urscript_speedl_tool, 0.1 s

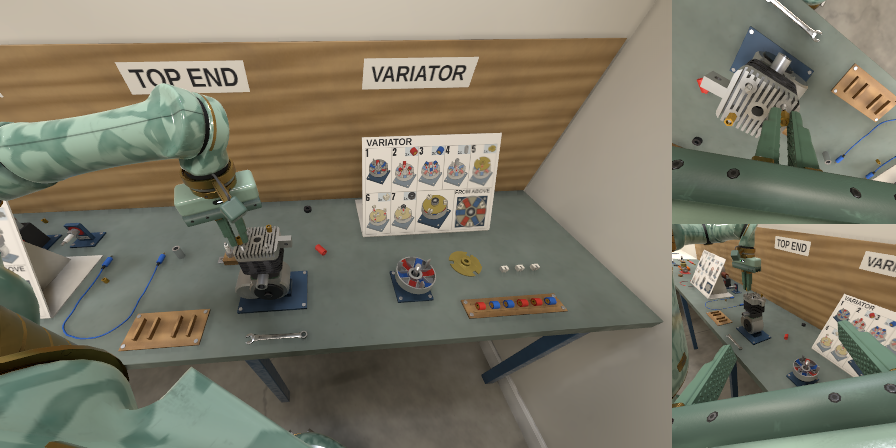R 332 211 73, -77 12 63, 56 -36 75, 110. L -182 323 295, -2 100 4, -91 0 -41, 9. Base. Camera 563, 0 70 71, 100 0 0

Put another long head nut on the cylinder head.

speedl(in_tool([0.000, 0.000, 0.000, 0.00, 0.00, 0.00]), a=5) # right
rq_move(0) # right
speedl(in_tool([0.001, 0.006, 0.033, 0.00, 0.00, 0.00]), a=5) # left
rq_move(254) # left
set_base([0.000, 0.000, 0.00])
